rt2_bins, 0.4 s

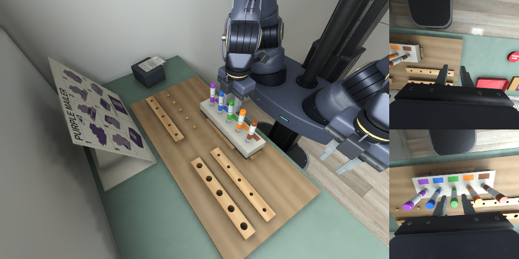R 397 -38 154, 0 0 -100, 6 100 0, 36. L 388 274 218, 0 0 -100, 6 100 0, 30. Camera 742 252 611, -33 -50 -80, -80 59 -4

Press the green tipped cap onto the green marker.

0 120 123 183 128 128 128 171 128 128 128 128 128 128 186
